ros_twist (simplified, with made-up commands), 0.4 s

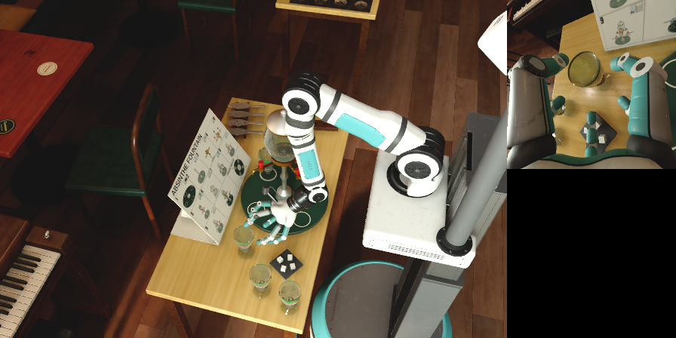R 502 85 133, 67 38 -64, -56 -32 -77, 103, tips 0 -65 147, 55 -18 147, 34 46 146, -33 46 147, -54 -18 147. Base. Camera 204 952 1609, 21 -59 -78, -96 -27 -5

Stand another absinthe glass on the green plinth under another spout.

twist: {linear: {x: 0.066, y: 0.038, z: -0.064}, angular: {x: 0.00, y: 0.00, z: 0.01}}
gripper: {position: 0.103}
thumb: {thumb_x: 0.000, thumb_y: 0.000, thumb_z: 0.000}
index: {index_x: 0.000, index_y: 0.000, index_z: 0.000}
middle: {middle_x: 0.000, middle_y: 0.000, middle_z: 0.000}
ring: {ring_x: 0.000, ring_y: 0.000, ring_z: 0.000}
little: {little_x: 0.000, little_y: 0.000, little_z: 0.000}
cmd_vel: {linear: {x: 0.000, y: 0.000}, angular: {z: 0.000}}
